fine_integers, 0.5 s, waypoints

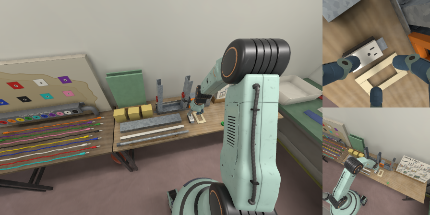R 502 -144 92, 21 -7 -98, 45 -88 16, 49, tips 0 -33 146, 29 16 146, -28 16 146. Base. Head -12 50. Camera 45 194 759, 63 -13 -77, -21 -98 0
50171,-14412,9160,29230,7279,2814,4942,0,-3253,14621,2864,1603,14624,-2839,1640,14626,0,0,0,-2084,8741

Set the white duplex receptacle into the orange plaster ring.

50636,-13761,7444,30348,7124,1212,5011,0,-3252,14616,2894,1609,14632,-2911,1609,14649,4,-1,1,-2078,8742
